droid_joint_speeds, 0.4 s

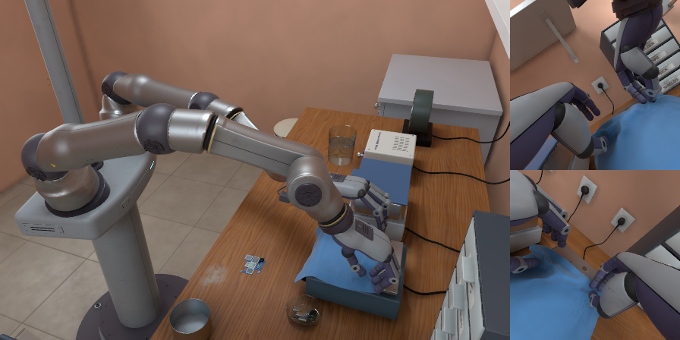R joints 8 60 48 -24 35 8, 749 -378 838, -1 3 -100, 99 -11 -1, 8, tips 19 50 130, 24 72 136, 5 76 135, -14 81 134. L joints -27 92 34 -139 17 129, 774 -258 856, 55 -26 -79, -76 25 -60, 42, tips 17 -22 136, 25 -80 138, 5 -80 138, -14 -80 133. Camera 624 -952 1455, -12 83 -55, 99 12 -3

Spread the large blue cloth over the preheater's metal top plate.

[0.00, 0.04, -0.10, 0.03, 0.05, -0.04, 0.60, -0.003, -0.039, 0.011, 0.002, 0.022, 0.006, 0.000, 0.007, 0.007, 0.000, 0.000, 0.000, -0.01, 0.02, -0.06, 0.09, -0.02, -0.09, 0.44, -0.002, -0.003, 0.002, 0.000, 0.000, 0.000, 0.000, 0.000, 0.000, 0.000, 0.000, 0.000]
